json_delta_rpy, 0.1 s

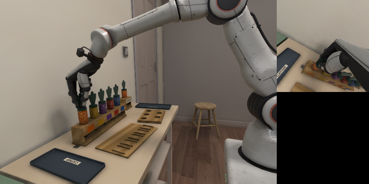R 751 137 936, 0 2 -100, 100 -1 0, 0, tips 21 54 176, 33 73 178, 9 74 177, -14 61 79, -31 59 72. Base. Camera 227 621 1103, 44 -88 -19, -90 -44 -4

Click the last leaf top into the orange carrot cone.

{"arm": {"position": {"x": 0.3, "y": 0.0, "z": -2.8}}}
